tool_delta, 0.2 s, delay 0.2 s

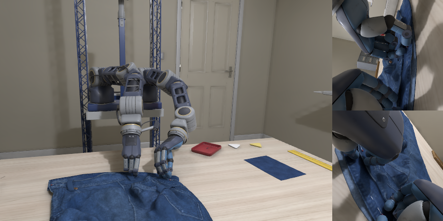R -89 319 624, 0 100 -1, 11 -1 -99, 4, tips 15 27 90, 15 52 92, 6 36 62, -8 34 55. L 3 306 600, 8 83 -55, 71 34 62, 8, tips 12 -29 105, 18 -50 105, 3 -50 105, -10 -51 103. Camera 325, 0 19 98, 100 -1 0

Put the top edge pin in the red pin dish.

R500500505500500500500t500500500i500501500m500500499r500500500 L502502504500500500501t501501500i500499500m500500500
